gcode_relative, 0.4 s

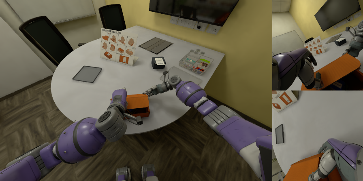R 510 -104 839, -26 95 -18, 54 -1 -84, 52, tips 15 1 125, 15 92 126, 6 44 74, -10 40 66. L 397 22 951, 38 -9 -92, -93 0 -38, 15, tips 17 -26 106, 17 -69 108, 7 -43 74, -10 -40 66. Base. Head -6 52. Camera 137 -8 1362, 61 -6 -79, -11 -99 0

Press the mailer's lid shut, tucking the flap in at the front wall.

T1 G91 G1 X0.0 Y0.0 Z0.0 A0.0 B0.0 C0.0 S50.4
T2 G91 G1 X-29.2 Y-53.7 Z-16.0 A1.3 B-15.5 C0.9 S8.1
T2 M100 (thumb) 1.0 -3.8 0.0
T2 M100 (index) 0.4 6.4 0.2
